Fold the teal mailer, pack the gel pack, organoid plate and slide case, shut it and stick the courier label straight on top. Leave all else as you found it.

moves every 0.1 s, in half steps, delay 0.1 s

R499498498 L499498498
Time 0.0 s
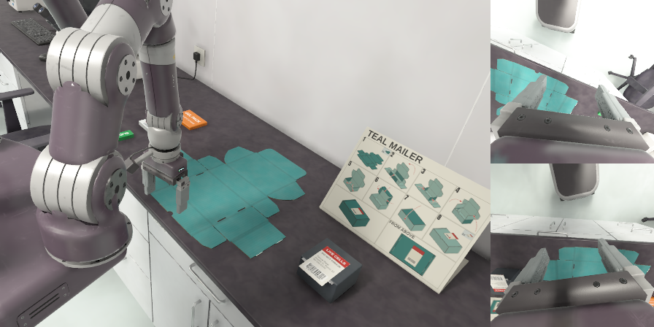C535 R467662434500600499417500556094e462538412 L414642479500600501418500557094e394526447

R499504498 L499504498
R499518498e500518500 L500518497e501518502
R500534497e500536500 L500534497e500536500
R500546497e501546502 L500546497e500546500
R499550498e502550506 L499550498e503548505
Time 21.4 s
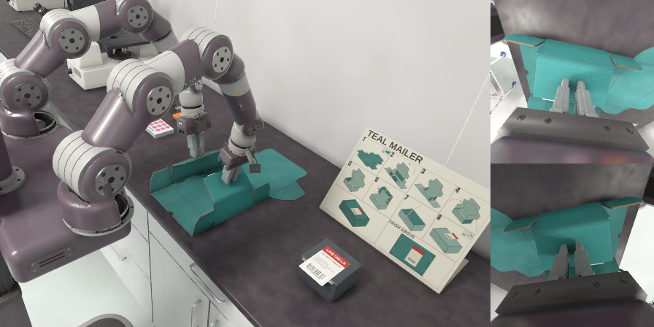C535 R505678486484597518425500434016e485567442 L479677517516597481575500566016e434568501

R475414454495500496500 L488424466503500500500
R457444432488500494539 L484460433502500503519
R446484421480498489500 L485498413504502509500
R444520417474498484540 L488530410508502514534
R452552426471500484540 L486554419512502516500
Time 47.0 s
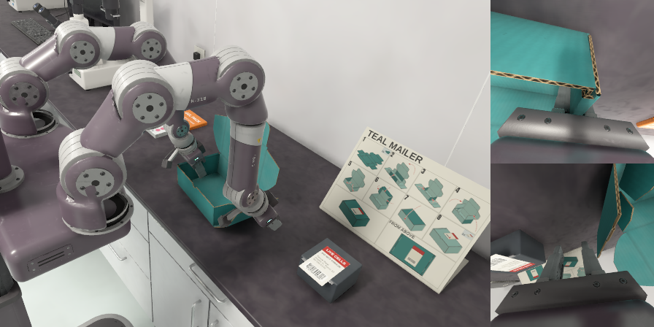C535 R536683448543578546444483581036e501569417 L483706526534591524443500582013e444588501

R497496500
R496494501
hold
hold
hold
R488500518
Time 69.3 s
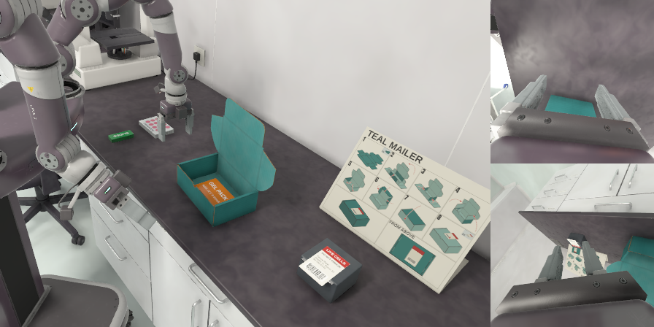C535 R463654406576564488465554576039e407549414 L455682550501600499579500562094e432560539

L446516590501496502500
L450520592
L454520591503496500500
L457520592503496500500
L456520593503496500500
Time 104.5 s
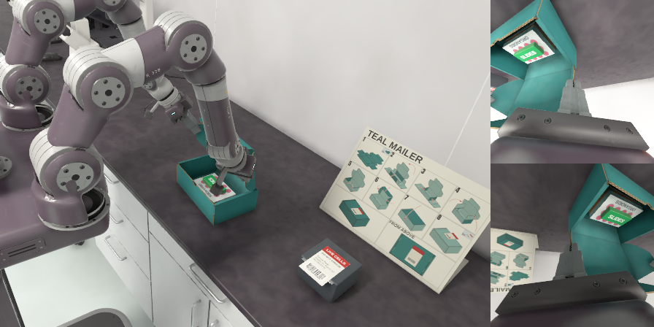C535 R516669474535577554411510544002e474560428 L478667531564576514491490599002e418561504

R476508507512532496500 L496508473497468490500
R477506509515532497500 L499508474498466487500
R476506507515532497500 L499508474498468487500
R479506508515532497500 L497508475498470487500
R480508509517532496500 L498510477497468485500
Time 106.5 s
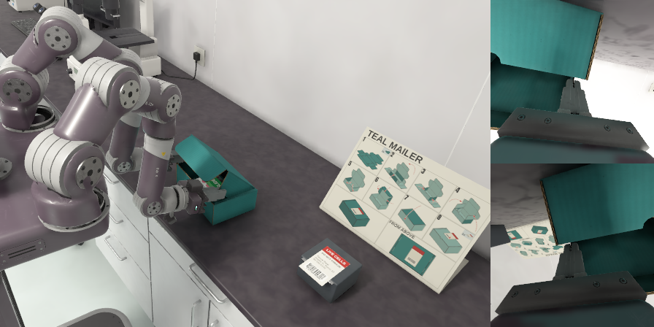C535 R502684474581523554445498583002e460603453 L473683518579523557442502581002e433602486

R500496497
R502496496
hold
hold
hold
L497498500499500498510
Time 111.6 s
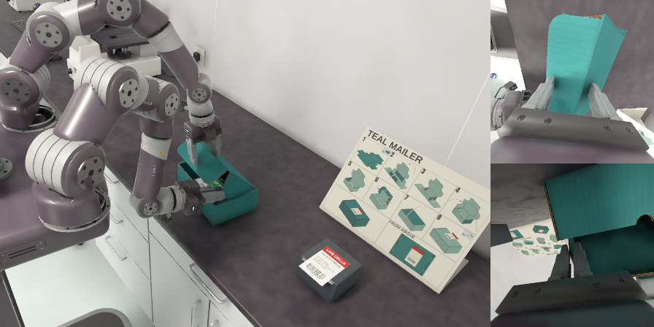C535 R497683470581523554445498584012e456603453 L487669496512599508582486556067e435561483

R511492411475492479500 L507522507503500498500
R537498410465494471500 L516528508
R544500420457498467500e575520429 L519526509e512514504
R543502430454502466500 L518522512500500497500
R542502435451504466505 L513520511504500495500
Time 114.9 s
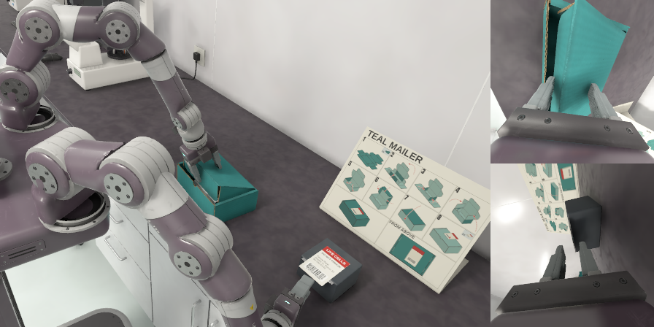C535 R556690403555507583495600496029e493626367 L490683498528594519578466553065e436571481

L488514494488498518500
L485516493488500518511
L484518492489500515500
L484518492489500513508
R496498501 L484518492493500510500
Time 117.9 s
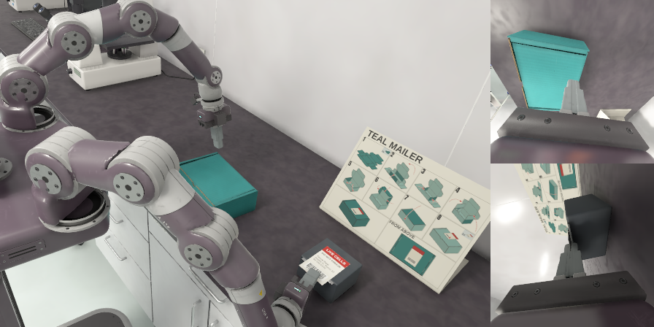C535 R562691412555506583495600496000e496628374 L496674522520597489581490557000e437573504

L497498500499500498500
hold
hold
R496492501
R494482499
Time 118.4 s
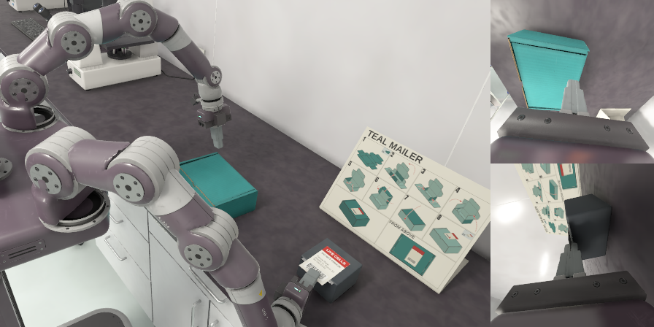C535 R562691412555506583495600496000e496627374 L496674522521597489581489557000e437573504

R493474497
R488468496
R475446493
R460428496500502500500
R447440525
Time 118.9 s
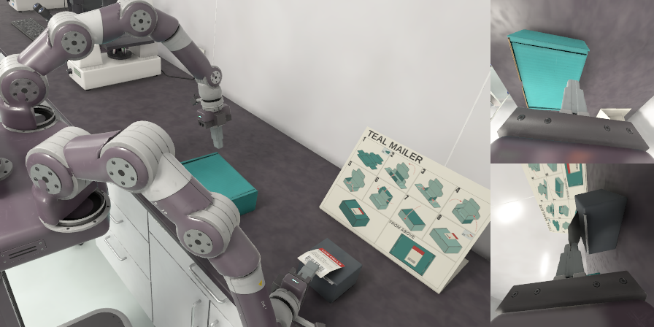C535 R557679411557507582494600496000e494613372 L496674522520597489581489557000e437573504

R436464558500500500500
R434482576500500500500
R433492582500502500500
R434496584500502500500 L498498501
R433496582
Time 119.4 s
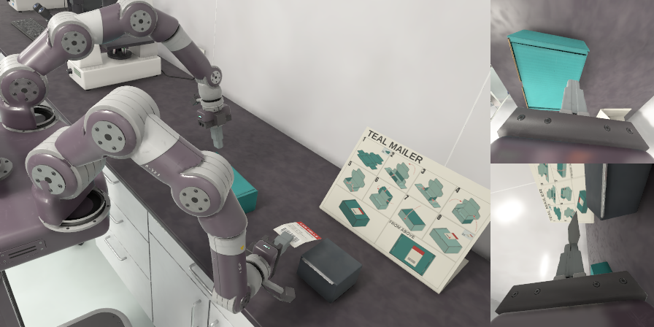C535 R540674430558508581493600495000e491603384 L496674522520597489581490557000e437573504

R433496582500500500500
R435496581500502500500
R435496581500502500500
R435494581500502500500
R436494580
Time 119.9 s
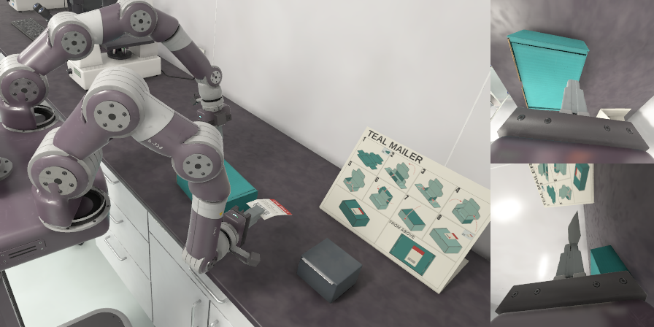C535 R523674451560509579493600494000e486600404 L496674523521597489581489557000e437573504

R435496581500502500500
R435496581
R434496579500502500500
R435498581
R434502579501502502500
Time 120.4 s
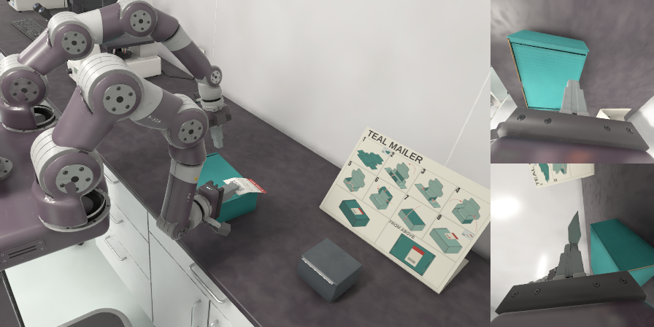C535 R506673473562510578492600494000e473599429 L495674523521597489581489557000e437573504

R434506579501502502500
R434510579500502500500
R432512577500502500500
R437512570
R460506543500502500500
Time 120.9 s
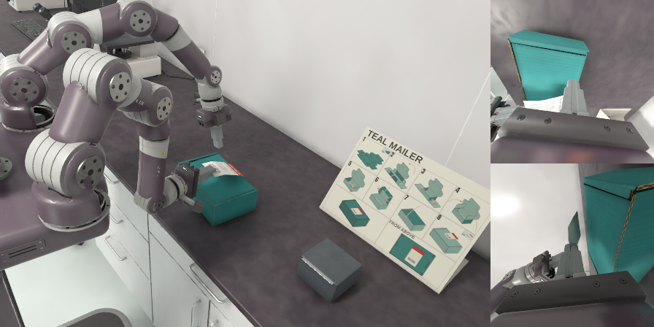C535 R489676494563509577492600494000e451602448 L495674523521597489581489557000e437573504

R485502513
hold
hold
hold
hold
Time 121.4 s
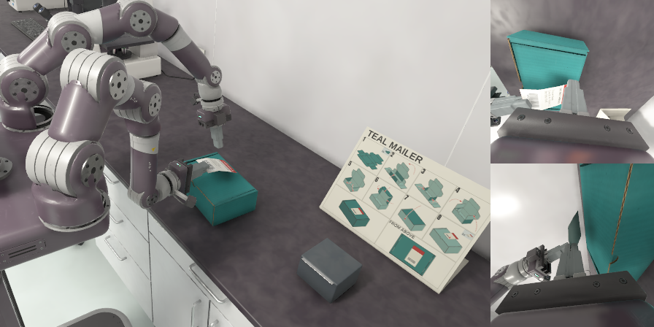C535 R487677495564510576492600494000e449603449 L495674523521597489581489557000e437573504

R499498498
R500498497
hold
R500498497
hold
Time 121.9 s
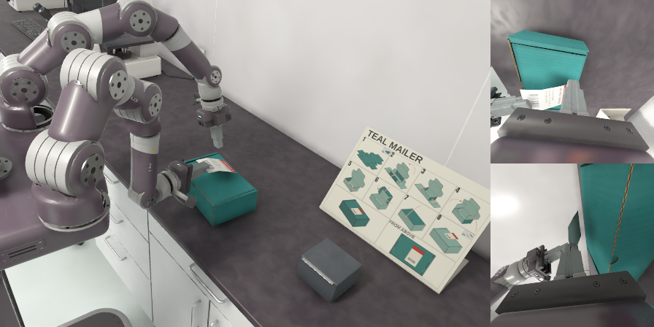C535 R487677495564510576492599494000e449603449 L495674523521597489581489557000e437573504

hold
R502510496 L513504474505500507500
R505522494 L528510450508498511500
R504526492 L536516440509498513500
R500524493 L532524441509500513500
R494522495 L525536448511500512500
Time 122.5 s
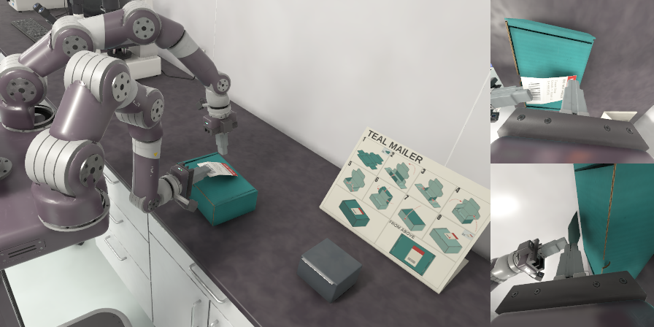C535 R488681494564510576492600494000e450608449 L501677513513599494582493557000e444578496

R492520496 L517544458511500512500
R495512496498500501500 L510540476506500508500
L503534490
L497530500
L497526500
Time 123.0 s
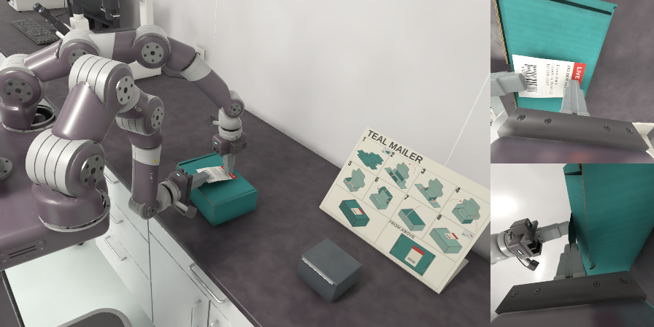C535 R488685494564510576491599494000e450610450 L505687506505600500582496557000e449588492

L497514500
R497498500500500500514
hold
L497512500
hold
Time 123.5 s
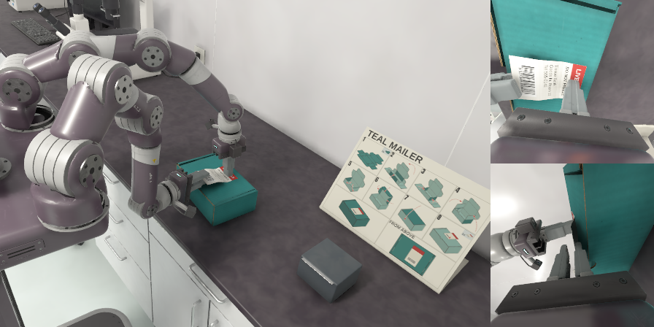C535 R487685494564511576491599493014e450610450 L505688506505600500582495557000e450589492

hold
hold
hold
hold
R500500500
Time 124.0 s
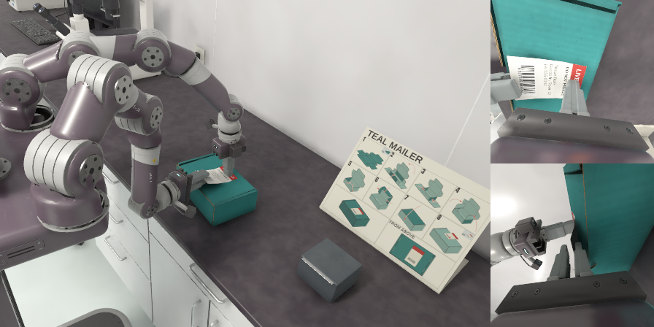C535 R487685494564510576491599494014e450610450 L505688506505600500582496557000e450589492

hold
hold
R500500500
hold
hold
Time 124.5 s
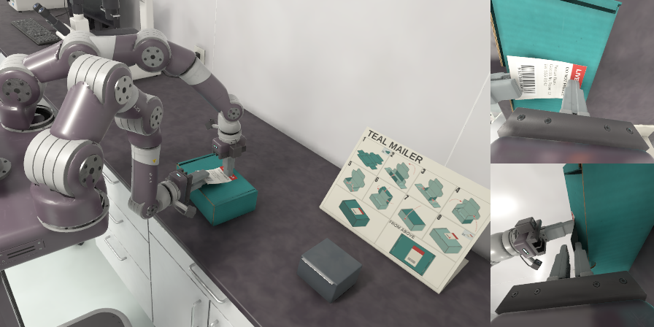C535 R487685494564510576491599494014e450611450 L505688506505600500582496557000e450589492

R491494494
R481492487
R471494479
R469494470
R491490445
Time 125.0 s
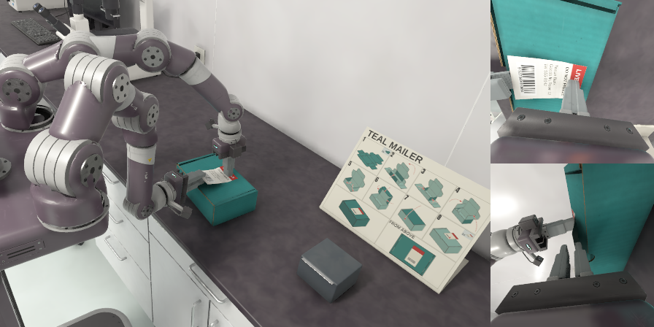C535 R483684490564511576491599493014e446609449 L505688506505600500582496557000e450589492

R520484422 L497510500
R545482412 L496492498
R559482414502500499505 L492472496
R563482416 L474460487500500500500
R560482416502500499505 L449466477502498503530
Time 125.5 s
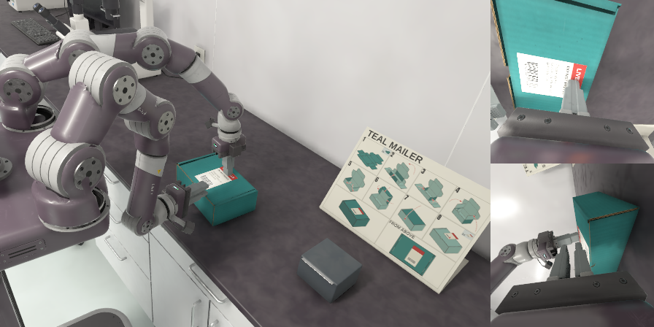C535 R492680470564511576491599493019e466607434 L504685506505600500582496557000e448583491

R559482417 L440486471503498505500
R561482417502500499506 L446504469503500505500
R562484419 L465520478
R556486423 L483526490
R535490453 L493528497
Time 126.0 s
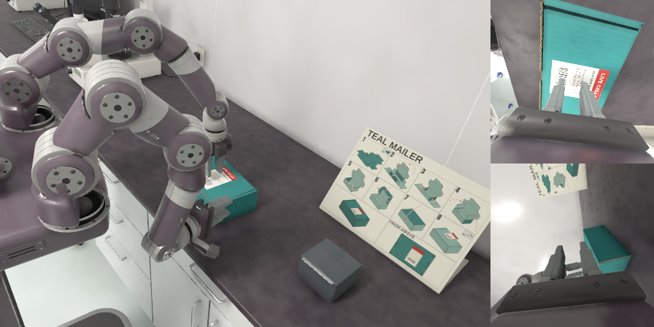C535 R508676448564510577491599495030e483602403 L493685499503600502582497558030e446578487

R511494485497500500500 L494524499
L496514501
hold
hold
hold
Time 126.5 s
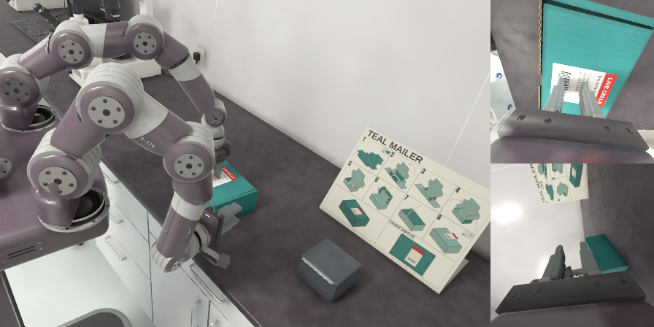C535 R511675444564510576492599493030e484601401 L493689499503600502582497558030e446580488

hold
hold
R497498502
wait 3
L495464503
L488424511
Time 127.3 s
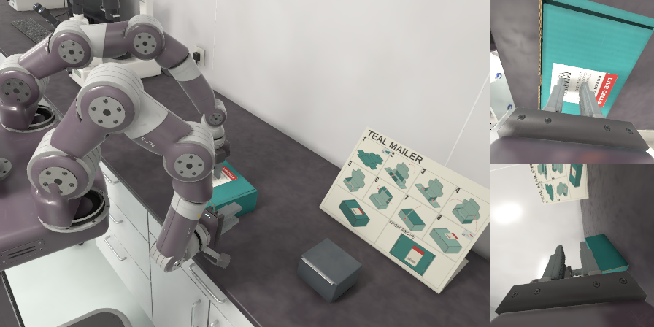C535 R511675445564510576491599493030e484601401 L492689499502600502582497558030e445578487

L470418534
L448438554500500500506
L435458568
L433470575498500501513
L431474576
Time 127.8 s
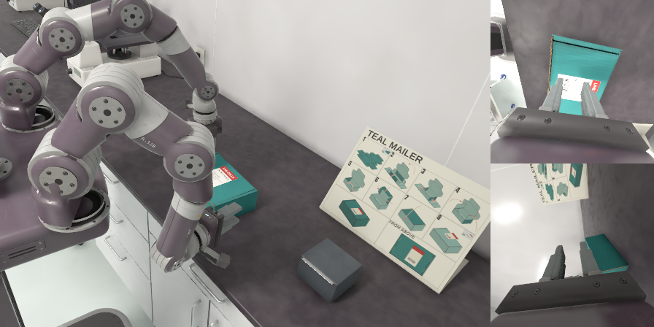C535 R511675445564510576492599494030e484601401 L481672511503600502582496557048e435564495

L430474577501500502512
L428474575
L434476569
L457484543500500500500
hold
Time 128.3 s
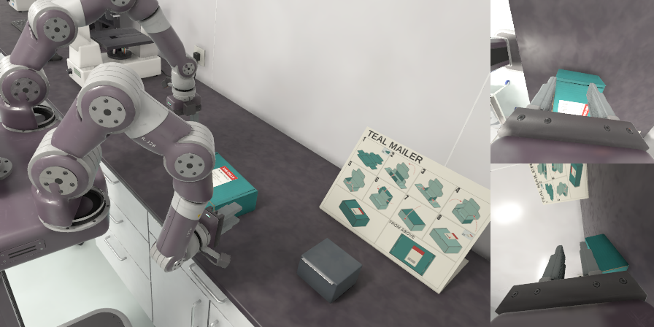C535 R511675445564510576492599493030e484601401 L464666530503600501582497557060e424557504

L497498502
hold
hold
hold
hold
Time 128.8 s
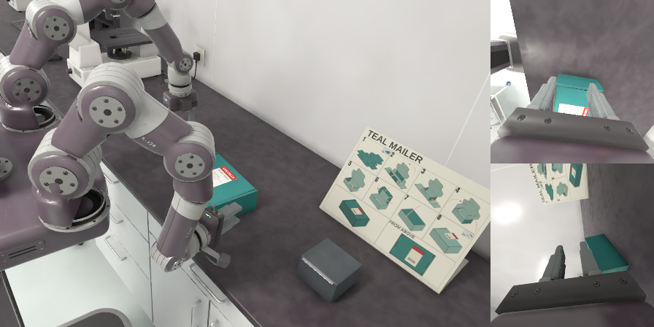C535 R511675445564510576492599493030e484601401 L463666531503600502582497557060e424557504

hold
hold
hold
hold
hold
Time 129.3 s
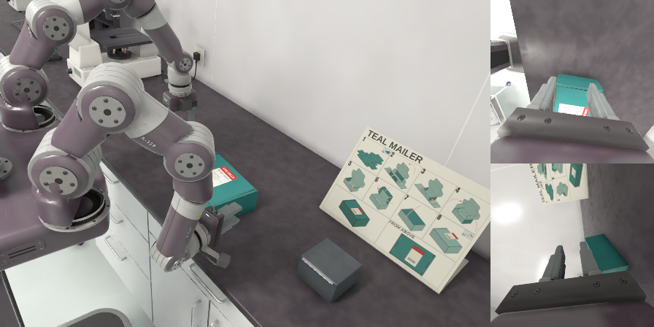C535 R511675445564510576491599493030e484601401 L463666531503600502582497557060e424557504

hold
hold
hold
hold
hold
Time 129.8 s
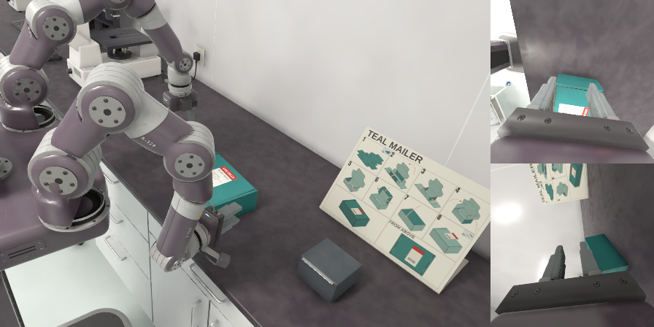C535 R511675445564510576492599493030e484601401 L463666531503600502582497557060e424557504

done
